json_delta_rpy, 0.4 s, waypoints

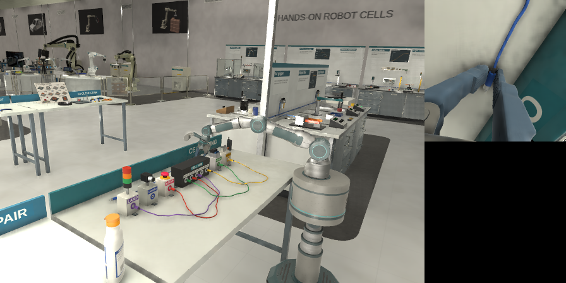R 879 14 13, 34 1 -94, 94 4 34, 16. Base. Camera -21 1874 736, 37 -89 -27, -92 -40 4

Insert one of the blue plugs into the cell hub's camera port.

{"arm": {"position": {"x": -5.9, "y": 0.0, "z": -4.6}, "rotation": {"roll": 0.0, "pitch": 0.2, "yaw": -1.4}, "grip": 0.15}}
